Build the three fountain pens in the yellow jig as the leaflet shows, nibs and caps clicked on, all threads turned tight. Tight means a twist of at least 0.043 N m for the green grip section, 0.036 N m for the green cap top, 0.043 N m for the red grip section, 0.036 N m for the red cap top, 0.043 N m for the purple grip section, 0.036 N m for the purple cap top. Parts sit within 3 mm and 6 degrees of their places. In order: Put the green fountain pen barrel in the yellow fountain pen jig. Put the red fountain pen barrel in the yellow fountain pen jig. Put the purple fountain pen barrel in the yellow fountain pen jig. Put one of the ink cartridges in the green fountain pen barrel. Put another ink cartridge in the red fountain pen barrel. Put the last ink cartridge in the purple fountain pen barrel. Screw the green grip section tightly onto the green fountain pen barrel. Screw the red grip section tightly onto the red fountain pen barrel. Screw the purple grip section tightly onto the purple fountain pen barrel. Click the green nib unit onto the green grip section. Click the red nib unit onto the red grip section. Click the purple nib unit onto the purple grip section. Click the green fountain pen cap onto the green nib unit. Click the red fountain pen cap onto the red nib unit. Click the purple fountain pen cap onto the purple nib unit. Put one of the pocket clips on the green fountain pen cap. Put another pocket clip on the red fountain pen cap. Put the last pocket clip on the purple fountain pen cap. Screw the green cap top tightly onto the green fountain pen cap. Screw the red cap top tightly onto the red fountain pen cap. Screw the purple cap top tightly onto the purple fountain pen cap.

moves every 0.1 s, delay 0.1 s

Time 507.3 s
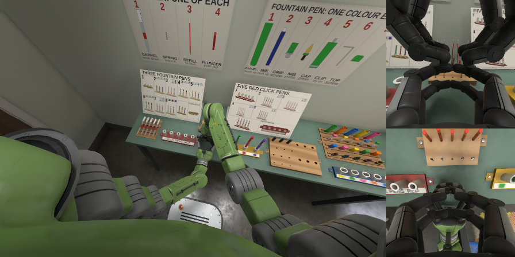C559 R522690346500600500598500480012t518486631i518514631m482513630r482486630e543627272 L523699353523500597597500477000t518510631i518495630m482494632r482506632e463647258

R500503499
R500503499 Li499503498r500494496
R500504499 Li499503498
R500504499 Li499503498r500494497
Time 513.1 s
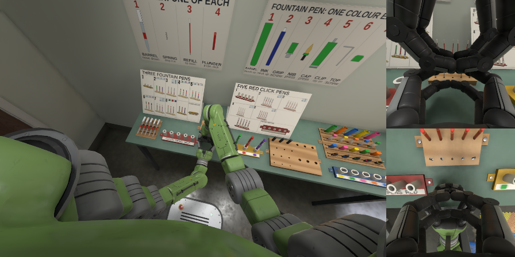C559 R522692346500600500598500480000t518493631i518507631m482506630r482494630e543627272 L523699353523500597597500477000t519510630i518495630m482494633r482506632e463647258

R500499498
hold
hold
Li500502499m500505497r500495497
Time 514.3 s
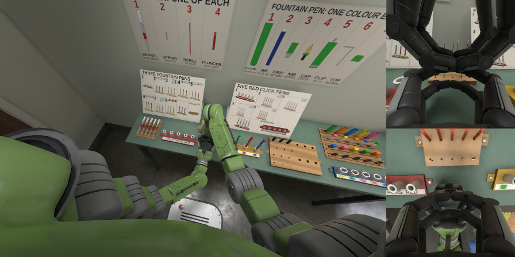C559 R522692346500600500598500480000t518493631i518507631m482506630r482494630e543627272 L523699353523500597597500477000t518510631i518495630m482494632r482506632e463647258

R500499500
hold
Rt500502499i500495496
hold
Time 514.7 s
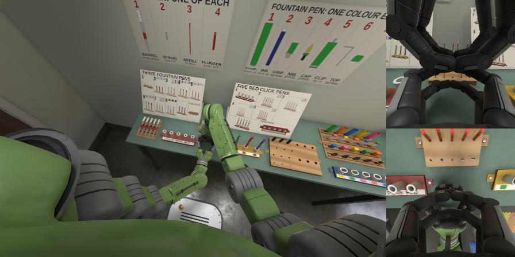C559 R522692347500600500598500480000t518493631i518507631m482506630r482494630e543627272 L523699353523500597597500477000t518510631i518495630m482494632r482506632e463647258

hold
R500499500
hold
R501499501
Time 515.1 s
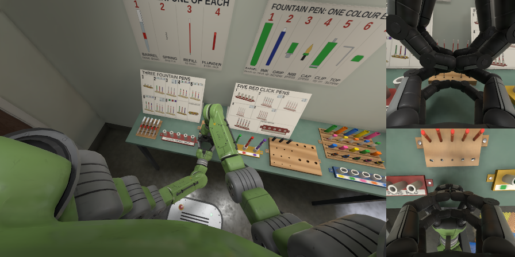C559 R522691347500600500598500480000t518492631i518507630m482506630r482494630e543627272 L523699353523500597597500477000t518510630i518495630m482494632r482506632e463647258

hold
hold
R500499500
hold
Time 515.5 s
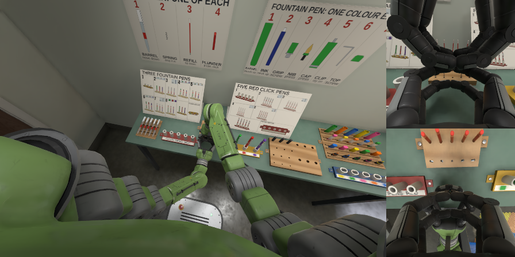C559 R523691347500600500598500480000t518492631i518507630m482506630r482494630e543627273 L523699353523500597597500477000t518510631i518495630m482494632r482506632e463647258

hold
hold
R500500500
R500500501
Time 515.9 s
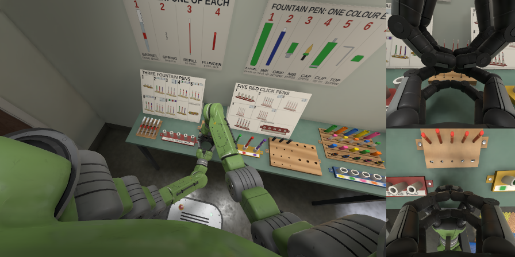C559 R523691348500600500598500480000t518492631i518507630m482506630r482494630e543627273 L523699353523500597597500477000t518510631i518495630m482494632r482506632e463647258

hold
R500500500
hold
hold
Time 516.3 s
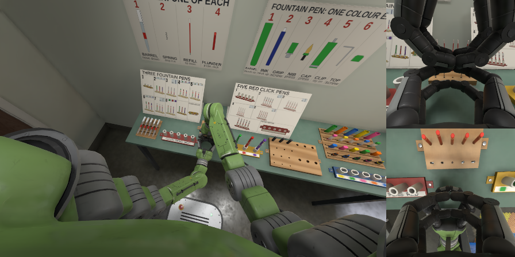C559 R523692348500600500598500480000t518492631i518507630m482506630r482494630e543626273 L523699353523500597597500477000t518510630i518496629m482494632r482506632e463647258

R500499499 Li500502500m500505497r500495497
Rt500504498i500496499
Li500501500
Lt501500500i500499500m500501497r500498497
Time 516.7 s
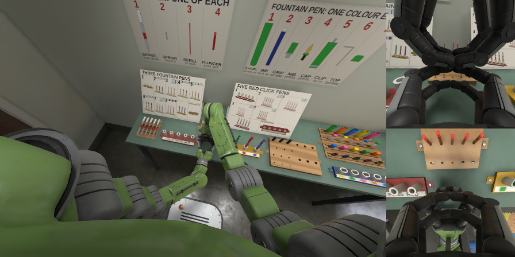C559 R523691348500600500598500480000t518492631i518507630m482506630r482494630e543626274 L523699353523500597597500477000t518510630i518496630m482494632r482506632e463647258

Lt500502500i500494500m500496498r500504498
Lt500504501i500491501m500493499r500507499
Li500492501m500493500r500507500
Lt500502500
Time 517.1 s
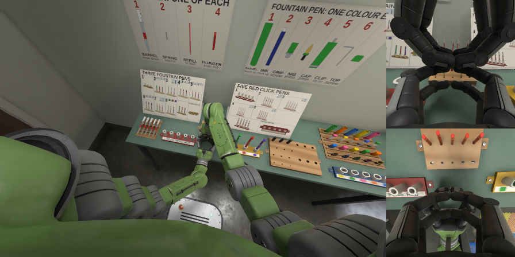C559 R523691348500600500598500480000t518493631i518507631m482506630r482494630e543626274 L523699353523500597597500477009t518513631i518489631m482488631r482512631e463647258

hold
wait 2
L500500498
L499500496
L499500494
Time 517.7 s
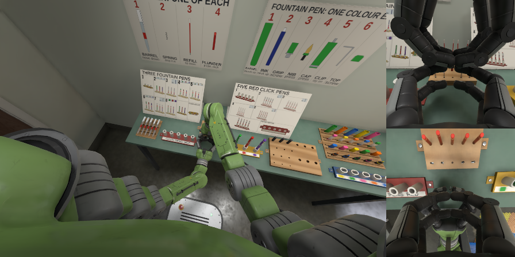C559 R523691348500600500598500480000t518493631i518507631m482506630r482494630e543626274 L523699353523500597597500477011t518514630i518487631m482486631r482514631e462647258

L499500493
L498500491
L497500488
L497500485
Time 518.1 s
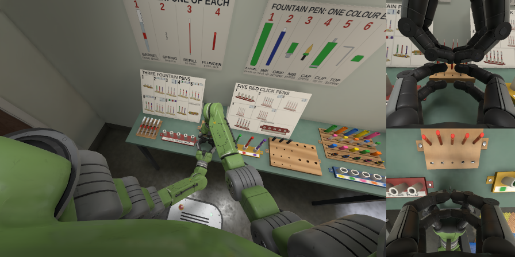C559 R523691348500600500598500480000t518493631i518507631m482506630r482494630e543626274 L522700350523500597597500477011t518514630i518487631m482486631r482514631e461647257

L496501484
L497501486
L498501489
L499500493
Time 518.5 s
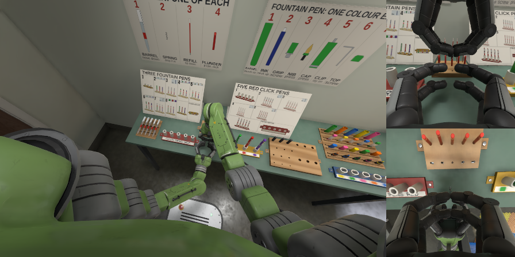C559 R523691348500600500598500480000t518493631i518507631m482506630r482494630e543626274 L521700344523500597597500477011t518514630i518487631m482486631r482514631e458647254

hold
hold
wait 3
L501500499
hold
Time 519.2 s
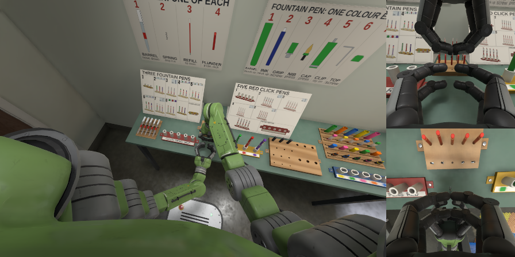C559 R523691348500600500598500480000t518493631i518507631m482506630r482494630e543626274 L521700343523500597597500477011t518514630i518487631m482486631r482514631e457647254

hold
L500499499
hold
Lt500502501i500497500m500498500r500502500
R500500500500501500500 L497500498t500508501i500492500m500493500r500508500
R500500500499502500500 L495500497t500508500m500492500
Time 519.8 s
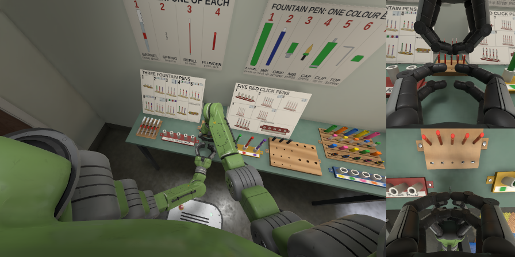C559 R523692348500600500598500480000t518493631i518507631m482506630r482494630e543626274 L521700342523500597597500477014t518515631i518485631m482485631r482515631e457647254

R501500501499502501500 L494501497
R501500502499503501500 L493501497
R501500503499505501500 L493501496
R500501504499506501500 L494501496
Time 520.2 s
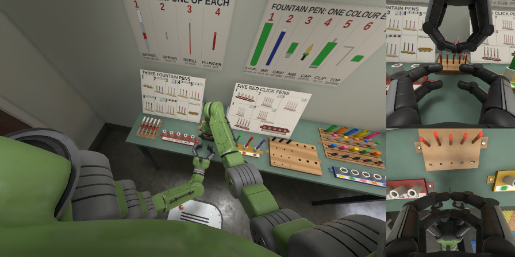C559 R523692349499600498597501476000t518493631i518507631m482506630r482494630e543626275 L518701341523500597597500477027t518522631i518479631m482478631r482521631e456647253

R500502506499508501500
R501503507498510501500 L499499499
R502503509497512501500
R502504510497514502500
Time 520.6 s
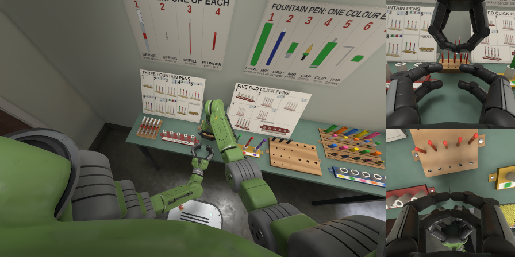C559 R523693352497600496593501464000t518493631i518507631m482506630r482494630e542625279 L517701341523500597597500477028t518522631i518479631m482478631r482522631e454647252

R501505511497515502500
R502506512497516502500
R502507512497516503500
R502507512497515503500
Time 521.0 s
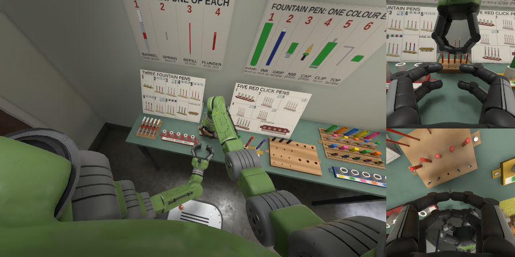C559 R523697358492599491581501441000t518493631i518507631m482506630r482494630e543620289 L517701341523500597597500477028t518522631i518479631m482478631r482522631e454647252

R502508510497513502500
R501508508498511501500
R501507505499507501500
R501506503500504501500
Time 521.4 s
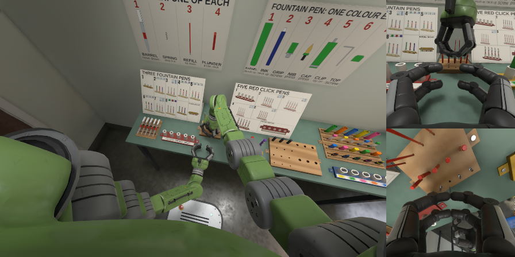C559 R524700362488599488570500429000t518493631i518507631m482506630r482494630e543616296 L517701341523500597597500477028t518522631i518479631m482478631r482522631e454647252

R500506500
R500506499
R500505498
R500504499 L500500499
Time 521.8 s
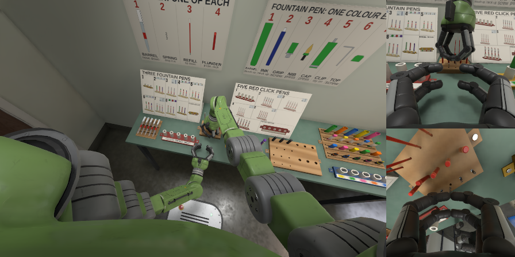C559 R524703362488599488569500428000t518493631i518507631m482506630r482494630e543615297 L517701341523500597597500477028t518522631i518479631m482478631r482522631e454647252

R500503499
R500502499
R500501499
L500499499
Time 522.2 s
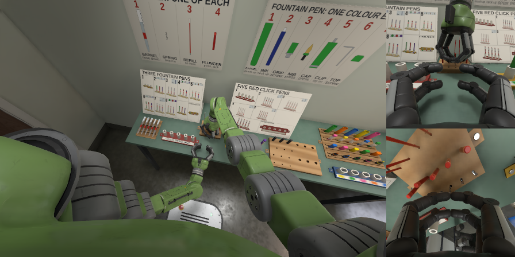C559 R524704362488599488569500428000t518493631i518507631m482506630r482494630e543615298 L517701341523500597597500477028t518522631i518479631m482478631r482522631e454647252

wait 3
R501499499
hold
R501499498
hold
hold
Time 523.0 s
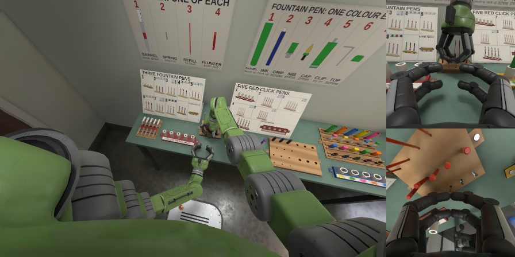C559 R524705362488599488569500428000t518493631i518507631m482506630r482494630e543615298 L517701341523500597597500477028t518522631i518479631m482478631r482522631e454647252

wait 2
R500500498
R500501498
R500502498
hold
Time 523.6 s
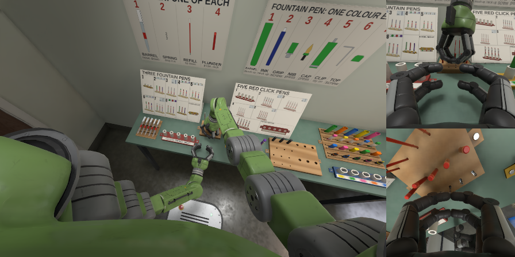C559 R524705362488599488569500428000t518493631i518507631m482506630r482494630e543615298 L517701341523500597597500477028t518522631i518479631m482478631r482522631e454647252

hold
hold
hold
R500500499
R500501499
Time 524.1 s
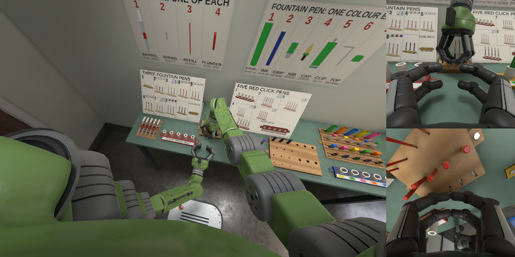C559 R524705362488599488569500428000t518493631i518507631m482506630r482494630e543615298 L517701341523500597597500477028t518522631i518479631m482478631r482522631e454647252

hold
hold
hold
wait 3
R500500499
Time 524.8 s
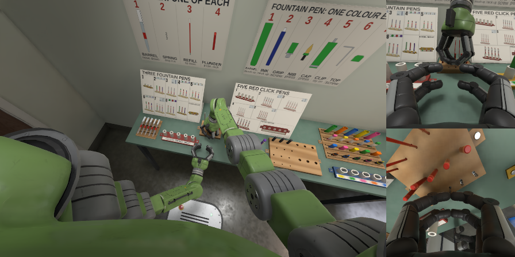C559 R524706362488599488569500428000t518493631i518507631m482506630r482494630e543615298 L517701341523500597597500477028t518522631i518479631m482478631r482522631e454647252

hold
R500500499t500504496i500496498
R500501499
hold
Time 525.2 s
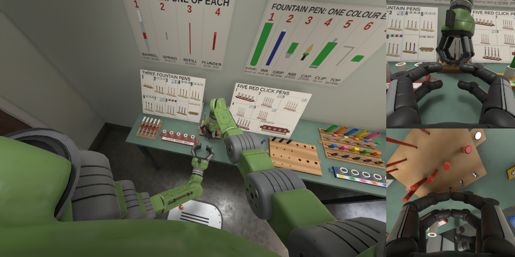C559 R524706362488599488569500428000t518493631i518508631m482506630r482494630e543615299 L517701341523500597597500477028t518522631i518479631m482478631r482522631e454647252

hold
hold
Rt500503498
R501500498
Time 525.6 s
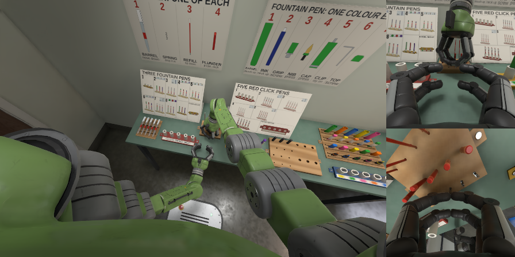C559 R524707362488599488569500428000t518493630i518508631m482506630r482494630e543614299 L517701341523500597597500477028t518522631i518479631m482478631r482522631e454647252

R501501498
R501501499
hold
hold
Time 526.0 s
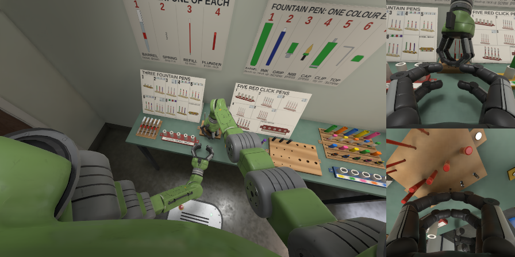C559 R524707362488599488569500428000t518493630i518508631m482506630r482494630e543614300 L517701341523500597597500477028t518522631i518479631m482478631r482522631e454647252

hold
Rt500502499i500496498m500497499r500503499
Rt500501500i500499500m500499500r500501500
Rt500499500i500501500m500501500r500499500
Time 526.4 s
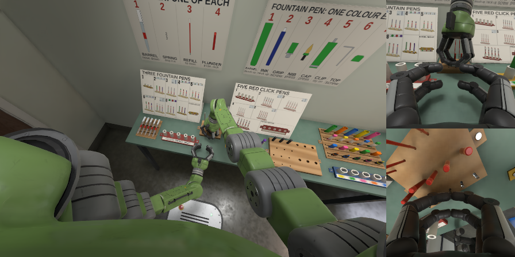C559 R524707362488599488569500428000t518493630i518508631m482506630r482494630e543614300 L517701341523500597597500477028t518522631i518479631m482478631r482522631e454647252

Rt500498500i500502500
Rt500497500i500503500m500503500r500497500
Rt500495500i500505500m500506500r500494500
Ri500504499
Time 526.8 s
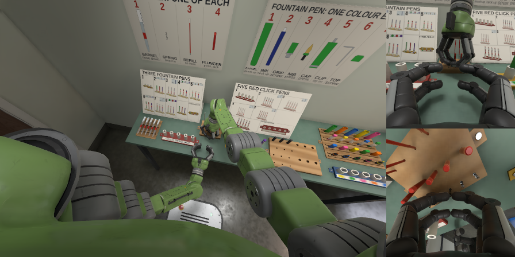C559 R524707362488599488569500428003t518491630i518510632m482508631r482491631e543614300 L517701341523500597597500477028t518522631i518479631m482478631r482522631e454647252

Rt500497500
hold
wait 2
R500498498
R500496498
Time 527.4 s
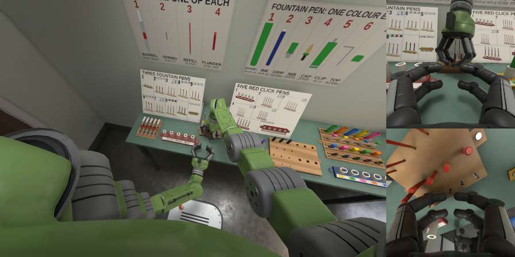C559 R524707362488599488569500428010t518487630i518514631m482513631r482487631e543614300 L517701341523500597597500477028t518522631i518479631m482478631r482522631e454647252

R500496498
R500495499
R500491499
R500487499
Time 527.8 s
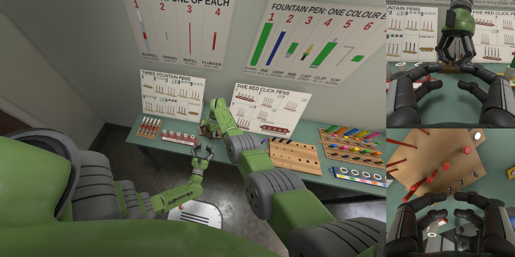C559 R524706362488599488569500428011t518487630i518514631m482513631r482487631e543615299 L517701341523500597597500477028t518522631i518479631m482478631r482522631e454647252

R500483498
R501480498
R500483498
R500487499
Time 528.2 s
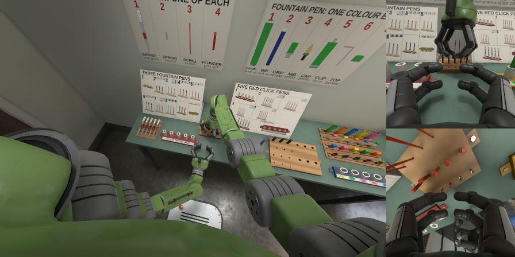C559 R524698362488599489569501428011t518487630i518514631m482513631r482487631e544617295 L517701341523500597597500477028t518522631i518479631m482478631r482522631e454647252

R500493499
hold
hold
R500494499 L499496494
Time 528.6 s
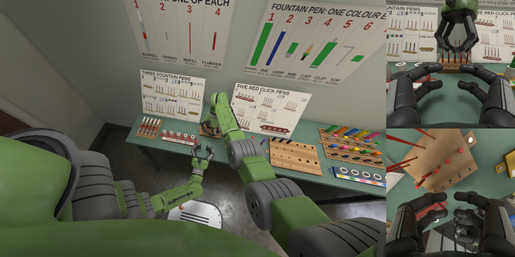C559 R524696362488599489569500428011t518487630i518514631m482513631r482487631e544616295 L517701341523500597597500477028t518522631i518479631m482478631r482522631e454647252

R500489498501500499500 L497492487
R500484498 L495488479
R499480496501500498500t500497500i500502500m500503500r500498500 L494485474t500502500i500498500m500499500r500502500
R499474495502500498500t500492500i500508500m500508500r500492500 L494483472t500507501i500492500m500493500r500508500
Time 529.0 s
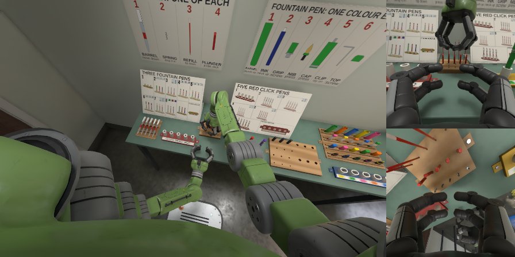C559 R524692362489599490569500428011t518487630i518514631m482513631r482487631e543617293 L516698336523501597597500477028t518522631i518479631m482478631r482522631e449647250

R499470494502500497500t500487501i500513500m500513500r500487500 L494482472t500511503i500487503m500488503r500513503
R499466490502500497500t500484502i500516501m500516501r500483501 L495481473t500513508i500483511m500484511r500516511
R498465487502500497500t500485506i500518508m500518508r500482508 L495482475t500516514i500484514m500484514r500516514
R497468482502500497500t500486512i500518515m500518515r500482515 L496486480501500500500t500518511i500484510m500484510r500515510
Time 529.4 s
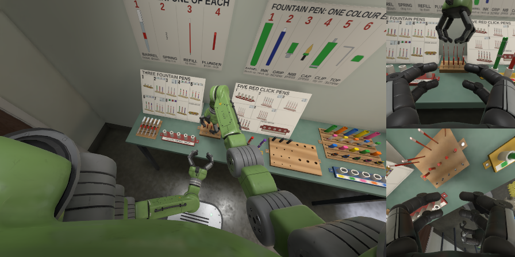C559 R524680360492599493569501428036t518473631i518525631m482525631r482475631e543617288 L513691324523501597597500477052t518533635i518466636m482466636r482534636e438645250

R497470479502500496500t500484513i500518513m500518513r500482513 L497490486t500518506i500483505m500483505r500517505
R496475478502500496500t500483509i500517507m500517507r500483507 L499494493t500518502i500482502m500482502r500518502
R497480479502500497500t500483503i500516502m500516502r500484502 Lt500518500i500482501m500482501r500519501
R497486481501500498500t500482500i500517500m500517500r500483500 Lt500515500i500483500m500482500r500518500
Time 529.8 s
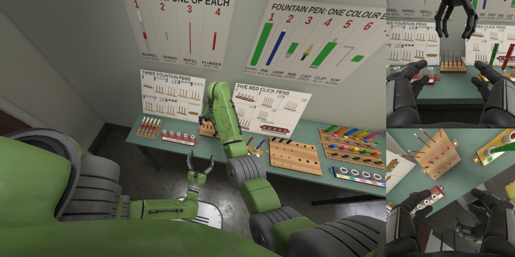C559 R523667352497600498569501427081t518452646i518549646m482549646r482451646e543618279 L512687318523500597597500477098t518557647i518443647m482444647r482556647e434644252

R498490484500500498500t500482500i500517500m500517500r500483500
R498494488t500485500i500514500m500514500r500486500 Lt500505500
R499496490500499499500 L500500499
Rm500503500
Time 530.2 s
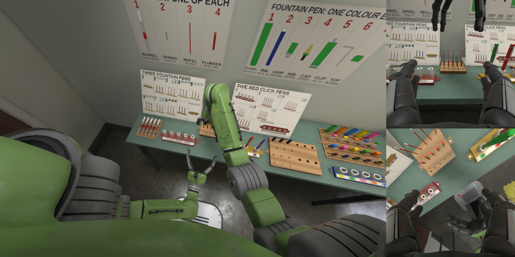C559 R522662345499600500569500427126t518427647i518573646m482572647r482427647e543618273 L512686319523500597597500477126t518573647i518426647m482425647r482574647e434644252

R500499497
hold
hold
hold
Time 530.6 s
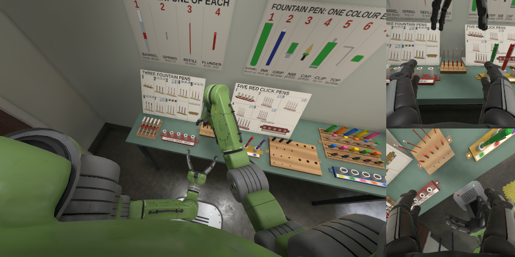C559 R522662344500600500569500428126t518426647i518574647m482574647r482426647e543618272 L512687318523500597597500477126t518574647i518426647m482425647r482574647e434644252

hold
R500499499
hold
hold
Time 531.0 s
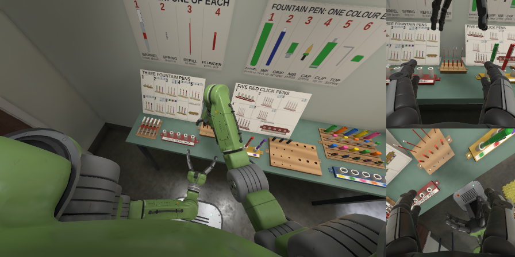C559 R522662344500600500569500428126t518426647i518574647m482574647r482426647e543618272 L512687318523500597597500477126t518574647i518426647m482425647r482574647e434644252

hold
hold
hold
hold
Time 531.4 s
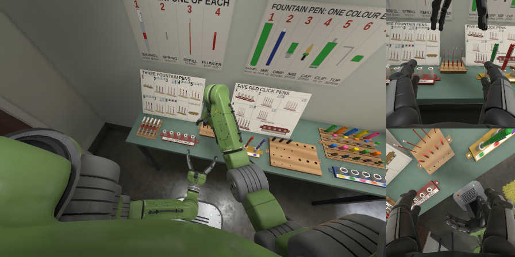C559 R522662344500600500569500428126t518426647i518574647m482574647r482426647e543618272 L512687318523500597597500477126t518574647i518426647m482425647r482574647e434644252

done
